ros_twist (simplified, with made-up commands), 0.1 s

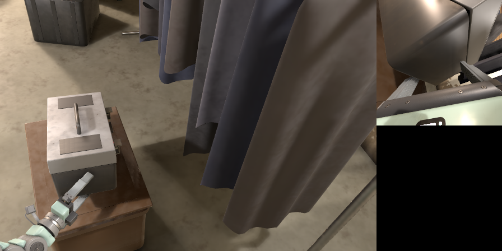R 543 100 518, 58 82 -2, 15 -8 98, 110. Base. Camera 679 -555 1536, 18 66 -73, 98 -13 12

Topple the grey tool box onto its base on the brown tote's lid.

twist: {linear: {x: 0.003, y: -0.001, z: -0.105}, angular: {x: 0.00, y: 0.00, z: 0.00}}
gripper: {position: 0.110}
cmd_vel: {linear: {x: 0.000, y: 0.000}, angular: {z: 0.00}}
